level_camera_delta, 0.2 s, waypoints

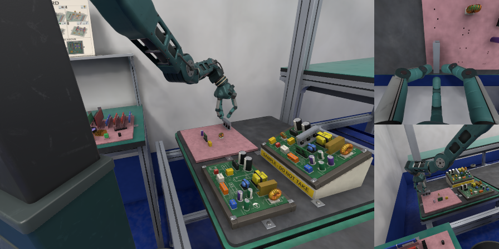R 165 319 824, 0 100 0, -96 0 27, 24, tips 0 -20 152, 18 10 152, -18 10 152. Base. Camera 334, -3 40 92, 100 6 0

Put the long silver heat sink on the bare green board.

R500510501500501500499i500500500m500500500 B500500500
